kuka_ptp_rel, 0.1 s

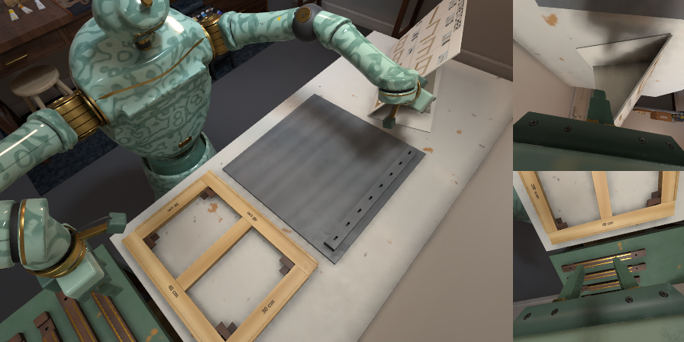R joints 142 57 -101 86 -126 137 -113, 563 -379 185, 0 -1 -100, 100 0 0, 52. L joints 130 24 -133 47 -137 106 -116, 729 474 122, 9 77 -64, -99 15 4, 0. Torso joints 131. Base. Camera 872 -252 688, -44 36 -82, 71 70 -7

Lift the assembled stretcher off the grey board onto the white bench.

R: PTP_REL {A1 0.05, A2 0.07, A3 0.00, A4 0.08, A5 -0.01, A6 0.03, A7 0.00}
L: PTP_REL {A1 1.90, A2 1.94, A3 -0.69, A4 5.00, A5 -0.76, A6 0.93, A7 1.91}
L: GRIP(0.1)
